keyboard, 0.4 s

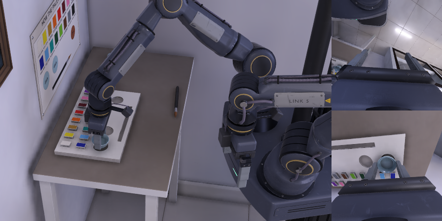R -170 1162 1306, -4 99 10, -15 9 -98, 54. L 197 939 970, 0 100 0, 20 0 -98, 110. Base. Camera 1209, 2 62 78, 100 -3 0

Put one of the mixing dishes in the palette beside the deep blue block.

R> a1 f9 s2 x5
